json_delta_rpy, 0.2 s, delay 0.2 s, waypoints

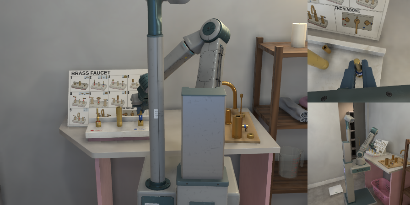R 447 269 124, 60 25 -76, 38 -92 0, 11. Base. Camera -1300 51 706, 95 8 -29, 8 -100 -2

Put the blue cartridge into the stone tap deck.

{"arm": {"position": {"x": 0.0, "y": 0.0, "z": -10.0}, "rotation": {"roll": 0.0, "pitch": -0.5, "yaw": -0.5}, "grip": 0.00}, "base": {"forward": 0.2, "left": 0.0, "turn_left": 0.0}}
